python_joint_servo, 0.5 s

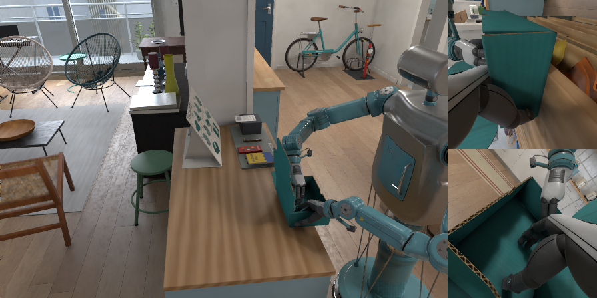R joints 69 28 -71 86 86 -61 -42, 501 -41 878, 7 1 -100, 0 100 1, 63, tips 13 6 125, 22 81 126, 4 85 125. L joints 47 45 -60 111 41 -37 -44, 539 113 885, 74 0 -67, -1 100 -1, 5, tips 14 -35 124, 21 -54 126, 4 -55 125. Torso joints 298. Base. Camera 876 1012 1737, -7 -86 -50, -100 9 -2
right.servo_j([1.207, 0.487, -1.242, 1.509, 1.503, -1.060, -0.740])
right.gripper.move(0.063)
right.move_thumb(0.013, 0.006, 0.125)
right.move_index(0.022, 0.081, 0.126)
right.move_middle(0.004, 0.085, 0.125)
left.servo_j([0.827, 0.777, -1.045, 1.930, 0.714, -0.638, -0.759])
left.gripper.move(0.005)
left.move_thumb(0.014, -0.035, 0.124)
left.move_index(0.021, -0.054, 0.126)
left.move_middle(0.004, -0.055, 0.125)
torso.move(0.298)
base.move(0.000, 0.000, 0.000)

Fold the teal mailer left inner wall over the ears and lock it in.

right.servo_j([1.309, 0.588, -1.181, 1.691, 1.516, -1.169, -0.624])
right.gripper.move(0.062)
right.move_thumb(0.015, 0.008, 0.124)
right.move_index(0.022, 0.085, 0.126)
left.servo_j([0.820, 0.776, -1.047, 1.925, 0.706, -0.630, -0.762])
left.gripper.move(0.010)
left.move_thumb(0.014, -0.032, 0.125)
left.move_index(0.022, -0.057, 0.126)
left.move_middle(0.004, -0.058, 0.125)
